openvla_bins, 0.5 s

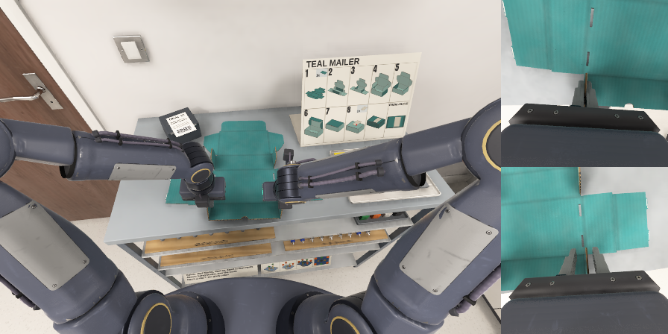R 87 85 680, -1 22 97, 100 -2 2, 30. L -123 107 667, -1 52 85, 100 -2 2, 2. Base. Head 0 52. Camera 1493, 0 -61 -79

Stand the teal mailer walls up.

128 128 128 128 128 128 70 128 117 133 54 130 126 0 128 128 128 128 128
